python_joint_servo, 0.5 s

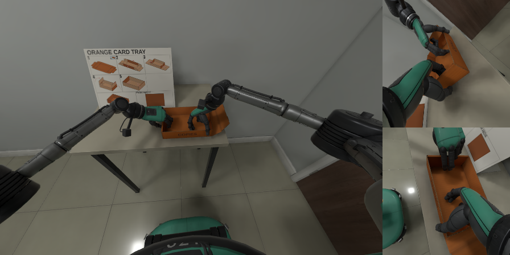R joints 73 38 -76 87 81 -68 3, 504 -93 31, -34 -9 -94, 65 70 -30, 73, tips 15 3 125, 24 92 125, 6 91 125, -10 40 66, -21 39 60. L joints 54 37 -55 82 92 -53 -72, 561 75 17, 28 -17 -94, -1 98 -18, 21, tips 16 -31 123, 24 -66 125, 7 -66 125, -10 -40 60, -22 -41 55. Torso joints 243. Camera 132 -8 492, 65 -8 -76, -10 -99 1
right.servo_j([1.268, 0.671, -1.327, 1.526, 1.412, -1.182, 0.049])
right.gripper.move(0.073)
right.move_thumb(0.015, 0.003, 0.125)
right.move_index(0.024, 0.092, 0.125)
right.move_middle(0.006, 0.091, 0.125)
right.move_ring(-0.010, 0.040, 0.066)
right.move_little(-0.021, 0.039, 0.060)
left.servo_j([0.938, 0.642, -0.961, 1.426, 1.614, -0.927, -1.254])
left.gripper.move(0.021)
left.move_thumb(0.016, -0.031, 0.123)
left.move_index(0.024, -0.066, 0.125)
left.move_middle(0.007, -0.066, 0.125)
left.move_ring(-0.010, -0.040, 0.060)
left.move_little(-0.022, -0.041, 0.055)
torso.move(0.243)

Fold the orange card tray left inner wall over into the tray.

right.servo_j([1.300, 0.702, -1.292, 1.570, 1.462, -1.260, 0.039])
right.gripper.move(0.063)
right.move_thumb(0.015, 0.011, 0.124)
right.move_index(0.024, 0.082, 0.125)
right.move_middle(0.007, 0.085, 0.126)
left.servo_j([0.939, 0.625, -0.970, 1.392, 1.616, -0.938, -1.265])
left.gripper.move(0.032)
left.move_thumb(0.015, -0.021, 0.125)
left.move_index(0.024, -0.068, 0.125)
left.move_ring(-0.010, -0.041, 0.073)
left.move_little(-0.022, -0.039, 0.060)
torso.move(0.242)
